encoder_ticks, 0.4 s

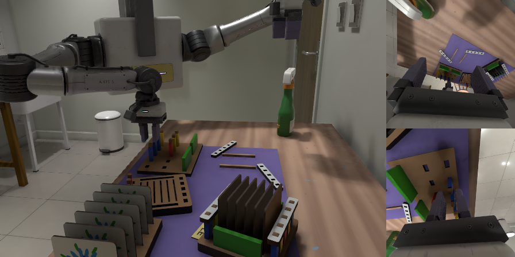R joints 86 32 -97 127 82 -85 130, 372 -83 97, 0 0 -100, -56 -83 0, 24. L joints 131 60 -107 105 114 -103 -63, 450 340 378, 0 0 -100, 95 -31 0, 94. Torso joints 363. Base. Camera 1218 -311 413, -87 38 -32, 41 91 -3
3028,2415,943,3495,2980,1083,3525,24,3536,2727,835,3244,3348,874,1333,94,363,0,0,2048

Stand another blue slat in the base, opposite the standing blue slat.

2990,2413,918,3484,2924,1102,3529,24,3536,2727,835,3244,3348,875,1334,94,363,0,0,2048
